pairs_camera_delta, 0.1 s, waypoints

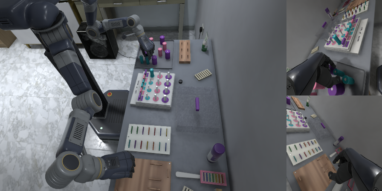R -66 248 614, 12 56 82, 94 -32 8, 17, tips 15 24 124, 15 69 126, 6 44 74, -10 40 66, -21 39 60. L 26 -257 1161, 12 56 82, -63 -59 50, 17, tips 15 -25 124, 15 -69 126, 6 -44 74, -10 -40 66, -22 -39 60. Base. Camera 881, -12 -56 -82

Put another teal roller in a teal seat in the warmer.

R: position x=+0 y=+0 z=+0 rotation rx=+0.2 ry=+0.4 rz=+0.7 grip=-1 thumb thumb_x=+0 thumb_y=+0 thumb_z=+0 index index_x=+0 index_y=+0 index_z=+0 middle middle_x=+0 middle_y=+0 middle_z=+0 ring ring_x=+0 ring_y=+0 ring_z=+0 little little_x=+0 little_y=+0 little_z=+0 | L: position x=+1 y=+3 z=+5 rotation rx=+0.1 ry=+0.1 rz=-0.4 grip=+1 thumb thumb_x=+0 thumb_y=+0 thumb_z=+0 index index_x=+0 index_y=+0 index_z=+0 middle middle_x=+0 middle_y=+0 middle_z=+0 ring ring_x=+0 ring_y=+0 ring_z=+0 little little_x=+0 little_y=+0 little_z=+0 | base forward=+0 left=-1 turn_left=+0.0
